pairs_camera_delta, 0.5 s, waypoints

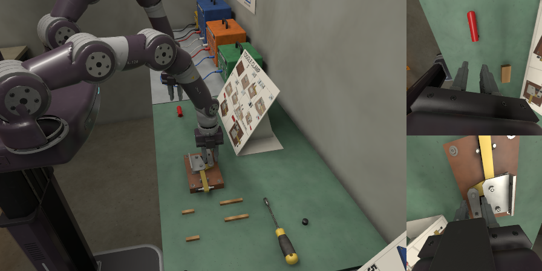R 26 81 1081, 7 80 60, -99 12 -5, 31. L -118 -167 1294, 6 81 59, 98 7 -19, 28. Base. Camera 758, -6 -80 -59

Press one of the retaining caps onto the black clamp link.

R: position x=-3 y=-14 z=-18 rotation rx=-0.1 ry=-0.9 rz=-0.5 grip=-1 | L: position x=+0 y=+0 z=+0 | base forward=+0 left=+0 turn_left=+0.0
